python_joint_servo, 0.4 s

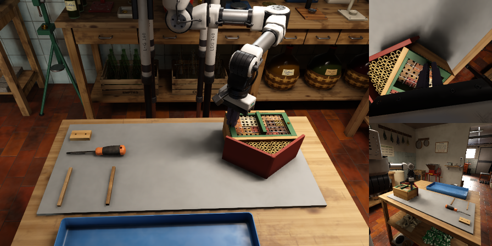R joints -82 93 89 119 86 89 7, 634 165 124, -1 0 -100, -68 -73 1, 8. Torso joints 648. Base. Camera 1328 -45 754, -74 5 -67, 5 100 2
arm.servo_j([-1.432, 1.628, 1.554, 2.068, 1.507, 1.562, 0.117])
arm.gripper.move(0.008)
torso.move(0.648)
base.move(0.000, 0.000, 0.000)

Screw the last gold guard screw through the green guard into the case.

arm.servo_j([-1.432, 1.616, 1.535, 2.068, 1.508, 1.583, 0.800])
arm.gripper.move(0.000)
torso.move(0.643)
